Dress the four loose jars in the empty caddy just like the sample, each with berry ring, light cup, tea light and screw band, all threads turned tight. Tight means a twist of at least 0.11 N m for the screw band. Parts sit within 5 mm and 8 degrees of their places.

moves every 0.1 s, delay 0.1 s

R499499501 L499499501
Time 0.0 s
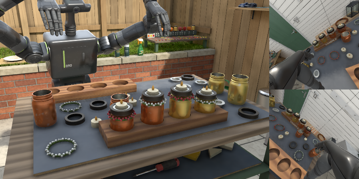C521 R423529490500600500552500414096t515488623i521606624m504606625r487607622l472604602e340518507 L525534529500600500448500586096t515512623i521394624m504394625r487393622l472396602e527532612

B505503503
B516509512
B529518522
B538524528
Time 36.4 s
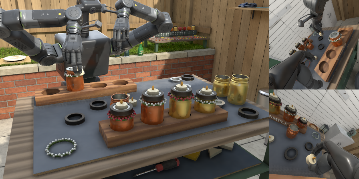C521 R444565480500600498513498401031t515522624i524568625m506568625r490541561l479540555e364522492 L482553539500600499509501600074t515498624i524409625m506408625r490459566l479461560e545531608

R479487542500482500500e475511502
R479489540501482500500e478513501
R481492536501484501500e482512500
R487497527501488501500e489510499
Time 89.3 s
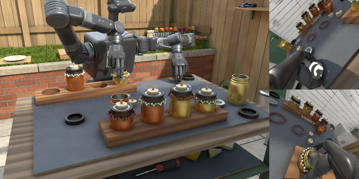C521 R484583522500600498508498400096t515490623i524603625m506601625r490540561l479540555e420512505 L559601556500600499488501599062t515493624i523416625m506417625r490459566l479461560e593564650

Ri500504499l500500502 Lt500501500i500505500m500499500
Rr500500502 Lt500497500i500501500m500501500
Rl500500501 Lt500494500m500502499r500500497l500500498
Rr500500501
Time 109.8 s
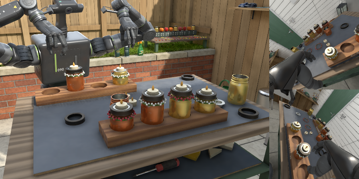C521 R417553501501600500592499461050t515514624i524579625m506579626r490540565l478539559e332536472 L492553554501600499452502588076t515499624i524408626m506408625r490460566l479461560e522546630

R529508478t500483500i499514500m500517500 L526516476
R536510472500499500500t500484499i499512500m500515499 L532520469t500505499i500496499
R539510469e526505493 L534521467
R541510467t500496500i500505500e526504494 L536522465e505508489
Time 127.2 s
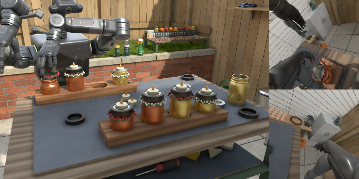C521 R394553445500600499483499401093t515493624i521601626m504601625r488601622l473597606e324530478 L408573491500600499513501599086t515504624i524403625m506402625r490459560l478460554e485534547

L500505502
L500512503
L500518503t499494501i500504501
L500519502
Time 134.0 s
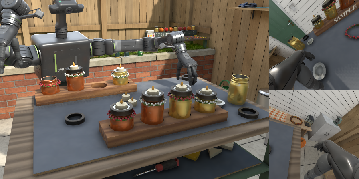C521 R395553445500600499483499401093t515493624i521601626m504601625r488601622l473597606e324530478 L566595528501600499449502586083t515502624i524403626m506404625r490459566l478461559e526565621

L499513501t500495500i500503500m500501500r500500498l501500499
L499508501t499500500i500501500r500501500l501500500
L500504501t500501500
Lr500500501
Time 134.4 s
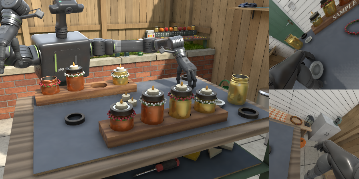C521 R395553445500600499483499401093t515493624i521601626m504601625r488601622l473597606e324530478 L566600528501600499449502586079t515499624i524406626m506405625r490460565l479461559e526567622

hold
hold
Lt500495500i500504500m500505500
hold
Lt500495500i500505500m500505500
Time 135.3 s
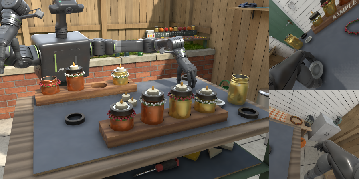C521 R395553445500600499483499401093t515493624i521601626m504601625r488601622l473597606e324530478 L566601528501600499449502586063t515492624i524414625m506414625r490460566l479461559e526568622

Lt500496500i500505500m500505500
Lt500499500i499500500m500501500
Lt500495500i500501500m500501500r500500499l500500499
L499495500r500500497l500500498
L499490500t500494500i500502500m500502500l500500497
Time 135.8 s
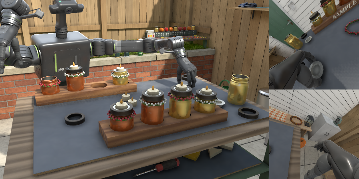C521 R395553445500600499483499401093t515493624i521601626m504601625r488601622l473597606e324530478 L566601528501600499449502586059t515491624i523416626m506417625r490460566l479461559e526568622

L496480500r500500497e500491498
L492471500r500499497l500499498
L482463497500502500500
L469462493500504500500
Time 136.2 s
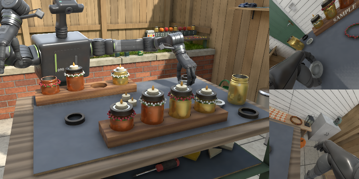C521 R395553445500600499483499401093t515493624i521601626m504601625r488601622l473597606e324530478 L565594528501600498449502586058t515490624i524416626m506416625r490460562l478460556e526565621

L459466490500505500500
L452471489500506500500
L449477489501506500500e500490491
L447480489500506500500e500490490
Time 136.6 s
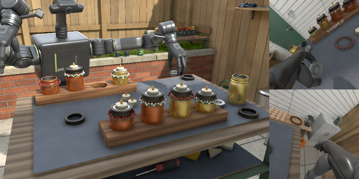C521 R395553445500600499483499401093t515493624i521601626m504601625r488601622l473597606e324530478 L550580524501600498455502589058t515490624i524416626m506416625r490459561l478460555e526561619

L446483489500507501500e500490489
L447485489500507501500e499489487
L446485488500507500500
L445485488500506500500
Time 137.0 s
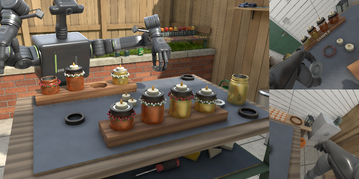C521 R395554445500600499483499401093t515493624i521601626m504601625r488601622l473597606e324531478 L528573519501600499463502593058t515490624i524416626m506416625r490459561l478460555e526557615

L446487489500506501500
L446486488500507501500
L446486488500507500500
L445486488500507500500e493483471
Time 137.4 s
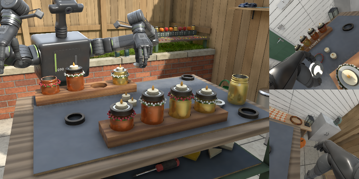C521 R394554445500600499483499401093t515493624i521601626m504601625r488601622l473597606e324530478 L506568514500600498471502596058t515490624i524416626m506416625r490459561l478460555e525552605

L445486489500506500500e490480469
L446485489500506500500
L446485489500507501500
L446485488500507501500
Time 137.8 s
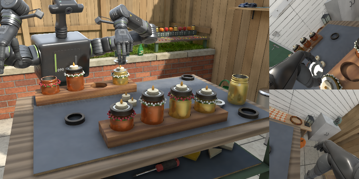C521 R394554445500600499483499401093t515493624i521601626m504601625r488601622l473597606e324531478 L483563509501600499480501598058t515490624i524416626m506416625r490459561l478460555e521545593

L447487489500506500500
L447486489500506500500e479481468
L446485489499507501500e475480468
L446486489499507501500e473480470
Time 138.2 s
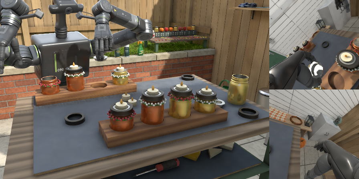C521 R394554445500600499483499401093t515493624i521601626m504601625r488601622l473597606e324531478 L461557504501600499490501599058t515490624i524416626m506416625r490459561l478460555e514537578

L447487490500507500500
L447487489500506500500
L446489489500506500500
L446493489499507500500
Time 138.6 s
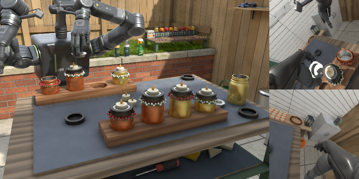C521 R394554445500600499483499401093t515493624i521601626m504601625r488601622l473597606e324531478 L439552498500600499499501600058t515490624i524416626m506416625r490459561l478460555e501529565

L447502490499507500500
L449512490499506501500
L458523492500505501500e475505478
L472533495e485510483
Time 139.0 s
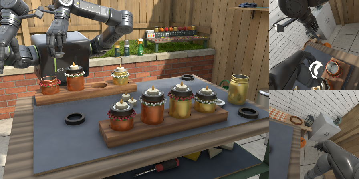C521 R394554445500600499483499401093t515493624i521601626m504601625r488601622l473597606e324530478 L416553493500600498509501600058t515490624i524416626m506416625r490459561l478460555e487526554

L485533498499502500500e494511489
L493525500
L498514501
L500504502500500501500
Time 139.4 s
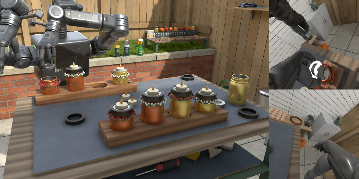C521 R394554445500600499483499401093t515493624i521601626m504601625r488601622l473597606e324530478 L408565491500600498512501599058t515490624i524416626m506416625r490459561l478460555e483530549

hold
hold
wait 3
L502499502
hold
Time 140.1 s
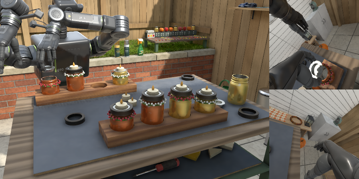C521 R394554445500600499483499401093t515493624i521601626m504601625r488601622l473597606e324530478 L408567491500600499512501599058t515490624i524416626m506416625r490459561l478460555e483531548

hold
hold
L500503502
L500508502
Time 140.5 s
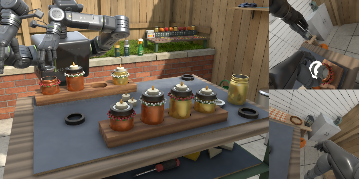C521 R394554445500600499483499401093t515493624i521601626m504601625r488601622l473597606e324530478 L408567491500600499512501599058t515490624i524416626m506416625r490459561l478460555e484531549

L499514502
L499516502
L499517502
L500515502
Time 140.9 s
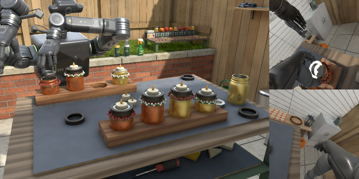C521 R394554445500600499483499401093t515493624i521601626m504601625r488601622l473597606e324530478 L408573492500600499512501599058t515490624i524416626m506416625r490459561l478460555e484534548

L500511502
L500506501
L500503501
hold
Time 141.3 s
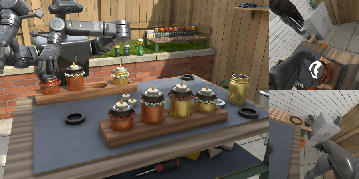C521 R394554445500600499483499401093t515493624i521601626m504601625r488601622l473597606e324530478 L408577492500600499512502599058t515490624i524416626m506416625r490459561l478460555e485536547

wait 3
Rt500505500i500495500m500495500r500495500l499494503 Lt500498500i500501500m500502500
Rt500511500i500489500m500489500r500490500l499489503 L500501502t500499500i500500501m500500501
Rt500511500i500489500m500488500r500489500l500488503 Lt500501500i500499500m500499500
Rt500510500i500490500m500488500r500489500l500494501 Lt500502500i500498500m500498500
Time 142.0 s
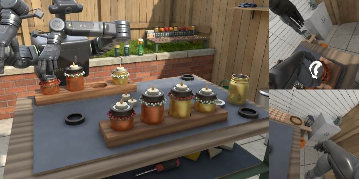C521 R394554445500600499483499401082t515498625i521595626m504596625r488596622l472591609e324530478 L408577492499600498512502599059t515490624i524416626m506416626r490459561l478460555e485536547

Rt500510500i500489500m500488500r500489500l500501499 Lt500503500i500498500m500497500
Rt500510500i500490500m500495500r500490500l499504498 L501500501t500503500i500497500m500497500
Ri500496500m500495500r500495500l499504498 L501493501t500508500i500492500m500491500r500500502l500500501
Rt500502500i500498500m500497500r500497500l499504498 L501485502t500510500i500490500m500490500l500501503
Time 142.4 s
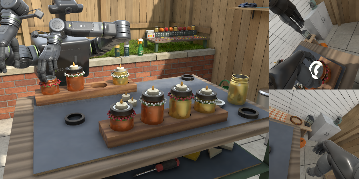C521 R394554445500600499483499401055t515511625i521581626m504582626r488582622l474582611e324530478 L408578492500600499512501599065t515493624i524413626m506413626r490459561l478460555e485536547

Ri500498500m500499500l499502498 L504473504500499500500r500501503e499484508
R501499502t500503499i500496499m500499499l499499498 L511465506500497500500m500497500r500500502l501501503e502481512
R506500503500499500500t500501500i500499500m500499500l499503498 L526465513499493499500r500500502
R513502506500496501500t500501500i500501500l499500499 L540474519500490500500r500500502
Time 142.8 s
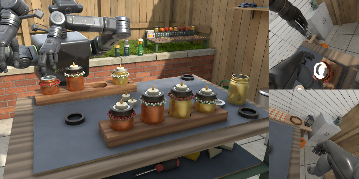C521 R394554445500600499483499401049t515514625i521578626m504580625r488579622l473582610e324530478 L410569493500600499510501599084t515503624i524403626m506403626r490460564l478461558e485531550

R525507509500493501500l500499500 L550486523500488500500
R536511511500489500500 L553494524500486500500
R544513514500486500500 L553500524500486500500
R547514515499485500500l500499500e527494494 L551503523500486500500e530504534
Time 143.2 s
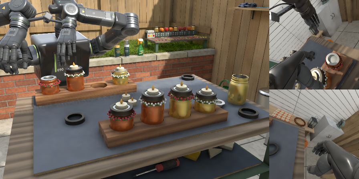C521 R404557447500600499492499400048t515515625i521578626m504579626r488579622l472582609e330529476 L429562501500600498494502600085t515503624i524403626m506403626r490460566l479461559e497529561

R549515516499485500500e530494495 L551505524501487499500e529506536
R550515517500485499500e532496495 L551506524501487499500e527508537
R551515517501484499500e534500494 L552507524500486500500e526512538
R550514515500484499500e535500495 L551506523500486500500e524512539
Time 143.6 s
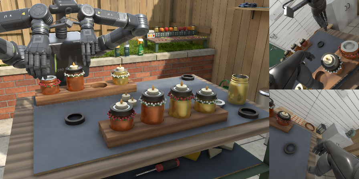C521 R424563454500600499514499401048t515515625i521578626m504579626r488579622l472581609e342527474 L450564510501600499474502597085t515503624i524403626m506403626r490460566l479461559e510532576

R550515515500484500500 L552507524500486500500e522514542
R550515516499485499500 L551507524500487499500
R550515516500485499500 L552507524501487499500
R549514515500484499500e537505500 L551505523501487499500
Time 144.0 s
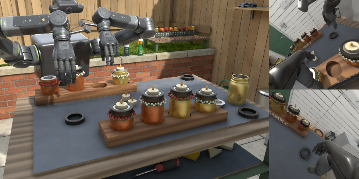C521 R445570460500600499536499407048t515515625i521578626m504579626r488579622l472581609e357528472 L471567520500600498456502590085t515503624i524403626m506403626r490460566l479461559e519538593

R549515515500484500500 L551506523500486500500
R549515515499485499500 L550506524500486500500
R550516515500485499500 L551507523500486500500
R549515515500484499500 L550506522500487499500
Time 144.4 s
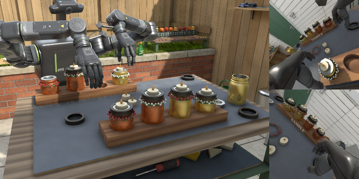C521 R466576466500600499556499417048t515515625i521578626m504578626r488579622l472581609e373531473 L493570529501600499439502580085t515503624i524403626m506403626r490460566l479461559e524545610

R549515515500484499500e539513508 L551506523500487499500e499514534
R548515514499485499500e539513511 L550506523500486499500e498512532
R544513513499486499500e537514512 L550506523500486500500e497512529
R539512511500487499500 L550506523500486500500
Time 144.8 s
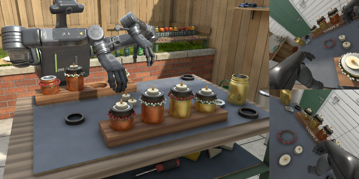C521 R487583472501600499573499431048t515515625i521578626m504578626r488579622l472581609e389536476 L514573539501600499425502566085t515503624i524403626m506403626r490460566l479461559e524552625

R527507508500491499500 L549505522500487499500
R516505505500495499500 L549506522500487499500
R506501502 L549506522500487499500
L550506523500486499500
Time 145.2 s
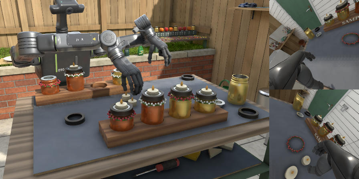C521 R500588476501600499581499442048t515515625i521578626m504578626r488579622l472581609e399542480 L536576548501600499414501551085t515503624i524403626m506403626r490460566l479461559e523557635

L550506522500486499500
R498499500500500500500 L550507522500486500500
L549510522500487500500e499502506
L548513522500487499500
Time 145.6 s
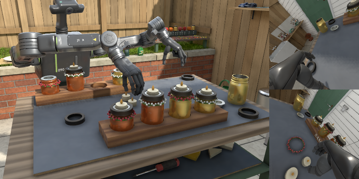C521 R500588476501600499582498442048t515515625i521578626m504578626r488579622l472581609e400542480 L557580557501600499406501533085t515503624i524403626m506403626r490460566l479461559e521560639

L543517520500488499500
L535520516500490499500
L522518510500494499500
L510514505500497499500
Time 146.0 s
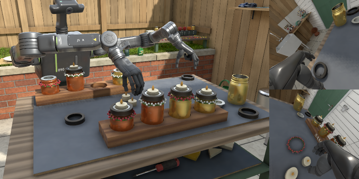C521 R500588476501600499582499442048t515515625i521578626m504578626r488579622l472581609e400542480 L576587566501600499401501517085t515503624i524403626m506403626r490460566l479461559e521562640

L501506501
L498501500
hold
hold
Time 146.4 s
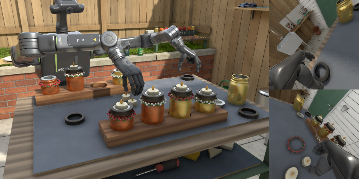C521 R500588476501600499582499442048t515515625i521578626m504578626r488579622l472581609e400542480 L578591567502600499401502514085t515503624i524403626m506403626r490460566l479461559e521563641

hold
hold
R498499500 L497498499
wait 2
L498498500
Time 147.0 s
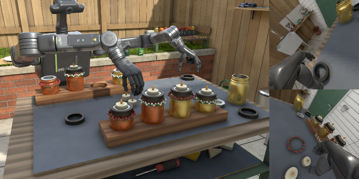C521 R500588476501600499582499442048t515515625i521578626m504578626r488579622l472581609e400542480 L578591567502600499401502514085t515503624i524403626m506403626r490460566l479461559e521563641

hold
R498498500
Rt500498500i500503501m500501500r500499500
Rt500491501i500509501m501507501r500491498l501496500
Rt500485501i502520500m501514501r501472483l504477494
Rt500479499i502521499m502521500r502462458l506462477
Rt501485499r502474452l505465457
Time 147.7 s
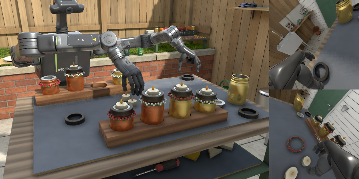C521 R500588476501600499582499442065t515507626i522589627m505586627r488566617l474572609e400542480 L578591567502600500401502514085t515503624i524403626m506403626r490460566l479461559e521563641

Rt501490498m501514498r501491465l502483459
Rt500494498i501503499r501499488l500497476
Rm500504500r500500498l500500494
Ri500502499r500500498l501500498
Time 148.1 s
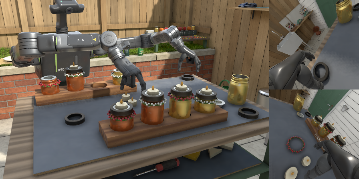C521 R500588476501600499582499442096t516491624i523604625m506605625r490540569l478539563e400542480 L578591567502600499401502514085t515503624i524403626m506403626r490460566l479461559e521563641

Rr500501497l501501498
Rt500499500r500500498l501500498
Ri500500501r500500499l500500499
Ri500501500r500500499
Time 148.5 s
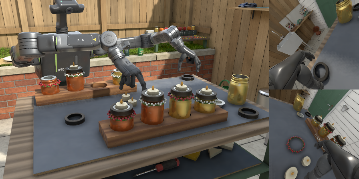C521 R500588476501600499582499442096t515488623i524606624m506606626r490540567l479539560e400542480 L578591567502600500401502514085t515503624i524403626m506403626r490460566l479461559e521563641

hold
R499500500t500508502i500497501m500498500 L499499500
R498505500t500513501i500492501m500492499 L499503500
R498511500t500515501i500489501m500489500 L498509500
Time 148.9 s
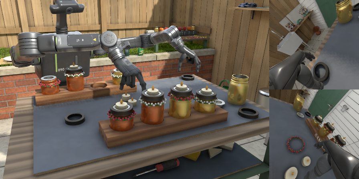C521 R500588476501600499582499442096t515492624i524604625m506605626r490540566l479539560e400542480 L578591567502600499401502514085t515503624i524403626m506403626r490460566l479461559e521563641

R498519500t500512500i500488500m500488500 L498516500
R498523500t500512500i500489500m500488500 L499519500
R498520500t500512500i500489500m500488500 L499517501
R499514500t500505500i500488500m500488500 L499512501
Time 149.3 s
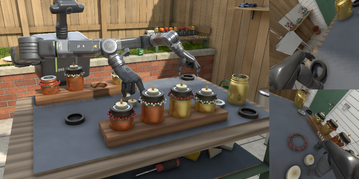C521 R500596476501600499582499442065t515509625i523589625m506589625r490540566l479539560e400545478 L578598566502600500401502514085t515503624i524403626m506403626r490460566l479461559e521564642

R499506501t500504500i500496500m500495500
Rt500502500i500495500m500495500
Rt500503500i500499500m500499500r500500499l500500499 L498498500
Rt499500500i500498500m501498500r499500500l500501500
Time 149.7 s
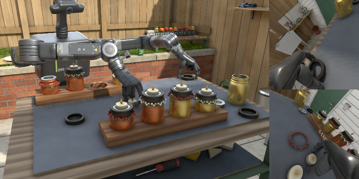C521 R500599476501600499582499442051t515514624i523580626m506580625r490540566l479539560e400547478 L578601567502600499401502514085t515503624i524403626m506403626r490460566l479461559e520565643

Rt500501500i500499500m500498500r500500499
Rt500501500i500498500m500498500r500500501
Rt500505500i500495500m500495500
Ri500495500m500495500
Rt500505500i500495500m500495500l500499500
Rt500504500i500495500m500495500r500500499
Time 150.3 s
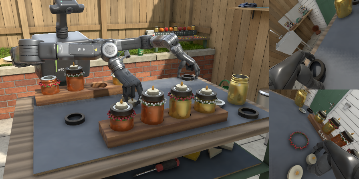C521 R500599476501600499582499442042t515518625i523575626m506575625r490540567l478540560e400547478 L578601567502600500401502514085t515503624i524403626m506403626r490460566l479461559e520565643

Rt500504500i500494500m500495500
Rt500504500i500494500m500495500
Rt500501500i500494500m500495500
Rt500502500i500498500m500499500
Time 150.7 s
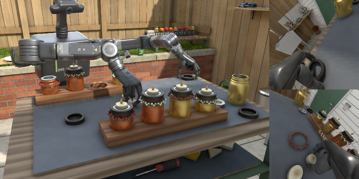C521 R500599476501600499582499442033t515522625i524569626m506569626r490540566l478539560e400547478 L578601567502600500401502514085t515503624i524403626m506403626r490460566l479461559e520565643

R498499500t501506499i500498499m500499499r500500499l501501498
Rr500500497
R498498500t501508499i500497499m500497499l501500497
R499493500i500496499r500500497l500500498e501494503
R498486500
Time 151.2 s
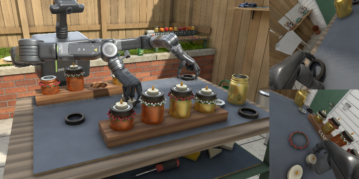C521 R500599476501600499582499442031t515522625i524569626m506569625r490540563l479539557e400547478 L578601567502600500401502514085t515503624i524403626m506403626r490460566l479461559e520565643

R495476501500499500500r500501498l500501498
R489468502
R477462504500499500500
R466462506500498500500
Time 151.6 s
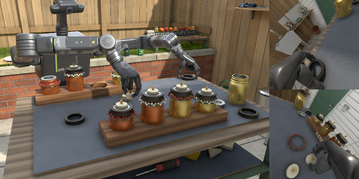C521 R497589476501600499582499443031t515522625i524568625m506568625r490541561l479540555e398543478 L578601567502600500401502514085t515503624i524403626m506403626r490460566l479461559e520565643

R457466508500497500500e463480490
R452470509500497500500e459482490
R448475509500497500500e456484491
R448479509500497500500 L499499500
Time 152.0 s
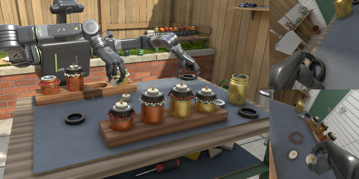C521 R480576479502600499584498446031t515522625i524568625m506568625r490541561l479540555e383534474 L578601567502600499401502514085t515503624i524403626m506403626r490460566l479461559e520565643

R446482509501497501500
R446483509501497501500
R447484509500497501500
R447484510500497500500
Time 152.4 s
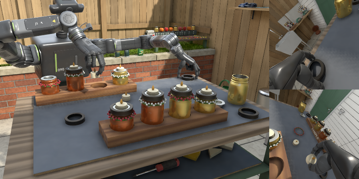C521 R458568483502600499586498450031t515522625i524568625m506568625r490541561l479540555e363531471 L578601567502600500401502514085t515503624i524403626m506403626r490460566l479461559e520565643

R446484510501497500500e453501502
R446484509501497501500e453501505
R446485509500497501500
R446487510500497501500
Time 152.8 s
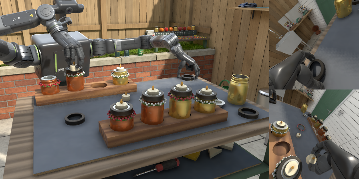C521 R436562487502600499588498453031t515522625i524568625m506568625r490541561l479540555e343532471 L578601567502600500401502514085t515503624i524403626m506403626r490460566l479461559e520565642

R445492510501496501500
R446498509501496501500
R453510508
R463519506500498500500
